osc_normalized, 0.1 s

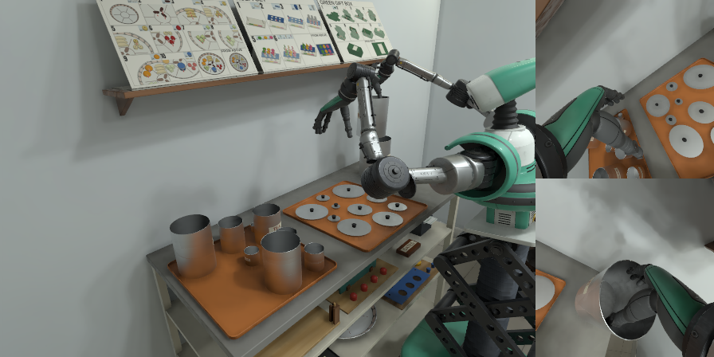R 637 -194 403, -10 -3 -99, 98 -15 -10, 96, tips 23 -2 126, 23 116 120, 5 112 126, -13 100 117, -19 34 62. L 446 341 395, 0 0 -100, -100 0 0, 96, tips 15 12 123, 21 -106 124, 4 -106 125, -13 -107 122, -28 -104 102. Base. Camera -227 1187 664, 73 -58 -37, -64 -76 -7

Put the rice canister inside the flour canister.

[0.016, -0.078, -0.022, -0.001, -0.006, -0.010, -1.00, 0.000, 0.000, 0.000, 0.000, 0.000, 0.000, 0.000, 0.000, 0.000, 0.000, 0.000, 0.000, 0.000, 0.000, 0.000, 0.000, 0.000, 0.000, 0.000, 0.000, 0.000, -1.00, 0.000, 0.000, 0.000, 0.000, 0.000, 0.000, 0.000, 0.000, 0.000, 0.000, 0.000, 0.000, 0.000, 0.000, 0.000, 0.000, 0.000, 0.000]
